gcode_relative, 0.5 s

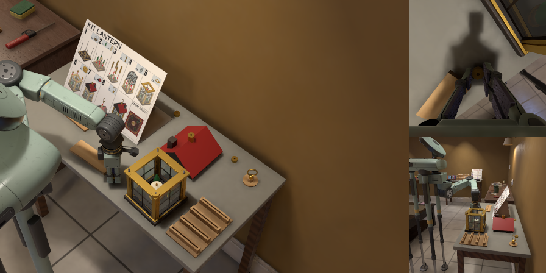R 509 -66 24, 0 0 -100, -80 -60 0, 23. Base. Camera -303 -812 1504, 59 30 -75, 54 -84 8

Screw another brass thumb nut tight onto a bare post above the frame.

G91 G1 X3.7 Y-14.2 Z112.6 A-0.2 B0.2 C6.6 S19.3
